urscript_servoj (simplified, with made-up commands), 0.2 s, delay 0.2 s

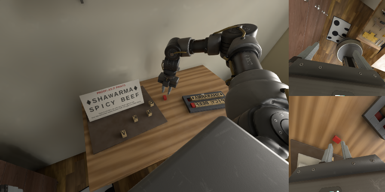R joints 98 59 -116 95 -70 2 8, 491 -477 73, 1 0 -100, -89 -45 -1, 27. L joints -59 140 26 128 -42 -4 163, 399 345 89, 0 0 -100, 0 -100 0, 110. Torso joints 732. Base. Head -35 47. Camera 116 -46 627, 56 -39 -73, -57 -82 0
right: servoj([1.7119, 1.0329, -2.0273, 1.6523, -1.2236, 0.0385, 0.1403])
right: rq_move(192)
left: servoj([-1.0285, 2.4519, 0.4506, 2.2375, -0.7345, -0.0763, 2.8437])
left: rq_move(0)
set_torso([0.732])
set_base([0.000, 0.000, 0.0000])
set_head([-0.6094, 0.8224])

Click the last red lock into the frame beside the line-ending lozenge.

right: servoj([1.6440, 1.0377, -1.9393, 1.6328, -1.2584, 0.0156, 0.8487])
right: rq_move(169)
set_base([0.000, 0.000, 0.0001])
